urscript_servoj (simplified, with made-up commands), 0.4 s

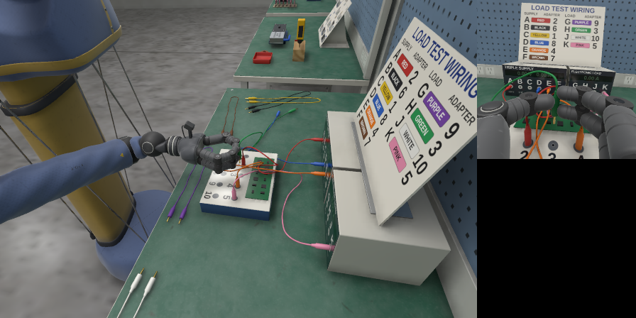R joints 6 51 -74 120 81 -18 110, 604 -316 941, 99 -14 -3, -14 -99 0, 3, tips 0 -14 159, 15 10 160, -15 12 160. Torso joints 860. Base. Camera 640 -906 1416, -5 76 -65, 100 2 -5
servoj([0.1125, 0.8871, -1.2856, 2.0957, 1.4058, -0.3228, 1.9235])
rq_move(251)
set_thumb([0.000, -0.014, 0.159])
set_index([0.015, 0.010, 0.160])
set_middle([-0.015, 0.012, 0.160])
set_torso([0.860])
set_base([0.000, 0.000, 0.0000])

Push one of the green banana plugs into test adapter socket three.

servoj([0.0951, 0.8783, -1.2668, 2.0844, 1.3979, -0.3169, 1.9273])
rq_move(255)
set_thumb([0.000, -0.003, 0.151])
set_index([0.015, 0.002, 0.155])
set_middle([-0.015, 0.001, 0.155])
set_base([0.000, 0.000, 0.0002])
